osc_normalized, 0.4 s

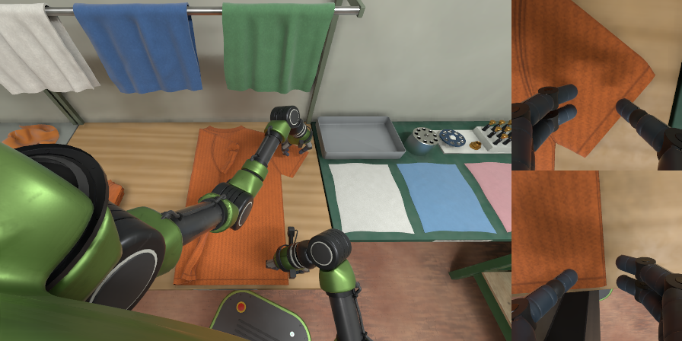R 277 9 853, 4 1 -100, 41 -91 0, 39, tips 0 -29 146, 12 28 146, -12 28 146. L 720 131 851, 15 10 -98, 41 -91 -3, 40, tips 0 29 145, 12 -28 147, -12 -28 146. Base. Head 24 55. Camera 99 29 1583, 52 23 -82, 41 -91 0

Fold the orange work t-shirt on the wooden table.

[-0.050, 0.072, -0.070, -0.009, 0.042, -0.001, 0.37, 0.000, 0.000, 0.000, 0.000, 0.000, 0.000, 0.000, 0.000, 0.000, 0.214, -0.066, -0.068, -0.010, 0.069, 0.013, 0.36, 0.000, 0.000, 0.000, 0.000, 0.000, 0.000, 0.000, 0.000, 0.000, 0.000, 0.000, 0.000, 0.000, 0.000]
